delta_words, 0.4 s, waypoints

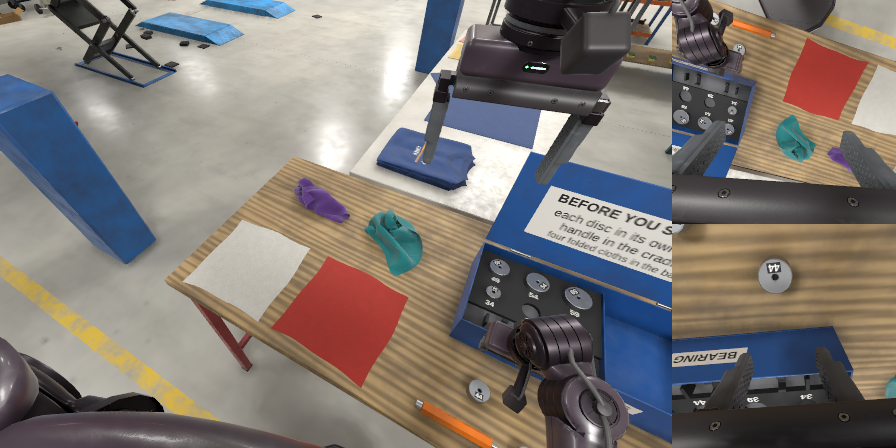R 326 626 207, 13 96 24, -88 0 48, 59. L 164 209 275, 0 100 0, -96 0 30, 110. Base. Head 17 49. Camera 759, 0 75 66, 100 0 0

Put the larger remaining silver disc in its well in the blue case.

R left 15 down 51 near 37 tipnear 8 tipleft 4 L right 0 tipaway 0
